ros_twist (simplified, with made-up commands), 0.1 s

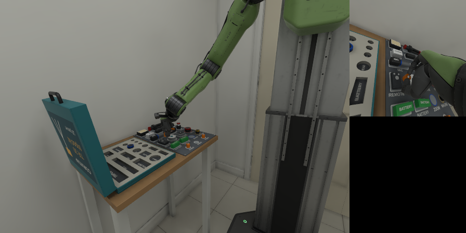R 199 -531 852, -9 -13 -99, -54 -83 16, 5, tips 18 32 106, 19 60 108, 7 45 63, -10 42 56. Base. Camera 756 -21 1159, -75 -60 -27, -61 79 -6

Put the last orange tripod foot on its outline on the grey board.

twist: {linear: {x: -0.137, y: 0.187, z: 0.001}, angular: {x: 0.03, y: -0.15, z: -0.22}}
gripper: {position: 0.000}
thumb: {thumb_x: 0.000, thumb_y: 0.000, thumb_z: 0.000}
index: {index_x: 0.000, index_y: 0.000, index_z: 0.000}
middle: {middle_x: 0.000, middle_y: 0.000, middle_z: 0.000}
ring: {ring_x: 0.000, ring_y: 0.000, ring_z: 0.000}
cmd_vel: {linear: {x: 0.000, y: 0.000}, angular: {z: 0.00}}
